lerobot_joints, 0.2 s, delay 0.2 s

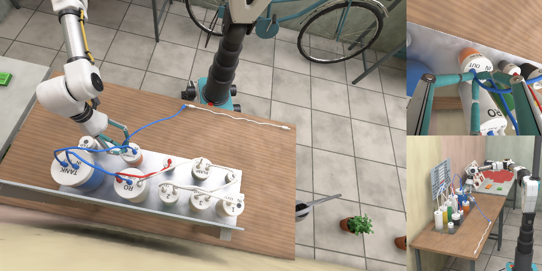R joints 85 81 -92 92 106 -68 -55, 529 -520 140, 18 31 -93, 45 81 36, 6, tips 0 -7 197, 8 8 199, -7 7 199. Torso joints 368. Base. Camera 808 -358 909, -36 17 -92, 13 98 13
{"j1.pos": 85.3, "j2.pos": 81.5, "j3.pos": -92.4, "j4.pos": 91.7, "j5.pos": 106.0, "j6.pos": -68.0, "j7.pos": -55.1, "grip.pos": 3, "thumb_x.pos": 0.0, "thumb_y.pos": -7.2, "thumb_z.pos": 196.8, "index_x.pos": 7.5, "index_y.pos": 7.5, "index_z.pos": 199.1, "middle_x.pos": -7.1, "middle_y.pos": 7.1, "middle_z.pos": 199.3, "t1.pos": 368.3, "forward.pos": 0.0, "left.pos": 0.0, "turn_left.pos": 0.0}

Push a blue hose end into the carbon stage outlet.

{"j1.pos": 84.7, "j2.pos": 81.1, "j3.pos": -92.8, "j4.pos": 91.3, "j5.pos": 105.9, "j6.pos": -67.9, "j7.pos": -55.2, "grip.pos": 0, "thumb_x.pos": 0.0, "thumb_y.pos": -8.3, "thumb_z.pos": 197.5, "index_x.pos": -1.4, "index_y.pos": -1.0, "index_z.pos": 195.9, "middle_x.pos": 2.1, "middle_y.pos": -1.3, "middle_z.pos": 195.9, "t1.pos": 367.8, "forward.pos": 0.2, "left.pos": -0.1, "turn_left.pos": 0.0}
